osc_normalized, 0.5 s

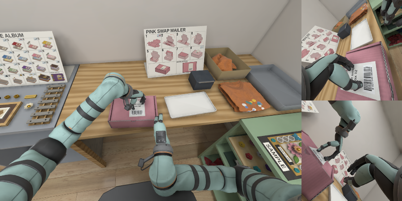R 383 -90 903, 76 -22 -61, 63 1 78, 16, tips 13 25 105, 18 53 106, 4 54 105. L 507 -6 867, -4 6 -100, -60 80 7, 44, tips 13 -12 105, 18 -69 105, 2 -69 105. Base. Head -8 43. Camera 145 -12 1348, 62 -10 -78, -14 -99 2

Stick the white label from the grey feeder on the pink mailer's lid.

[0.036, -0.237, 0.010, -0.002, -0.024, -0.007, 0.61, 0.000, 0.000, 0.000, 0.000, 0.000, 0.000, 0.000, 0.000, 0.000, -0.226, 0.015, 0.000, 0.028, 0.012, 0.001, -0.02, 0.000, 0.000, 0.000, 0.000, 0.013, 0.000, 0.012, 0.018, 0.005, 0.000, 0.000, 0.000, 0.000, 0.000]
